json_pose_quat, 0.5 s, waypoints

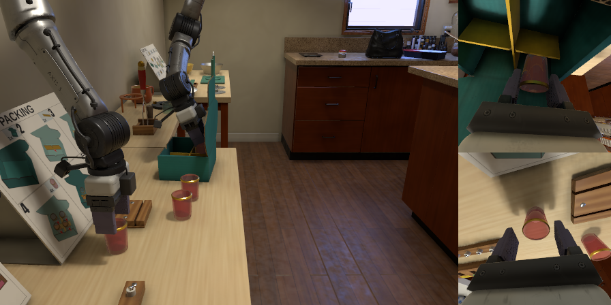R 237 -541 876, 0 0 -100, -42 91 0, 66. L 135 -70 895, 38 17 -91, -41 91 0, 46. Base. Camera 753 -1000 1256, -45 82 -35, 87 49 1
{"right": {"position": [0.237, -0.541, 0.876], "rotation": [0.002, -0.213, 0.977, 0.001], "gripper": 0.066}, "left": {"position": [0.135, -0.070, 0.895], "rotation": [0.211, -0.207, 0.954, 0.044], "gripper": 0.046}, "base": [0.000, 0.000, 0.000]}

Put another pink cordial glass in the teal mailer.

{"right": {"position": [0.236, -0.542, 0.859], "rotation": [0.000, -0.213, 0.977, -0.003], "gripper": 0.044}, "left": {"position": [0.135, -0.071, 0.859], "rotation": [0.212, -0.207, 0.954, 0.045], "gripper": 0.061}}
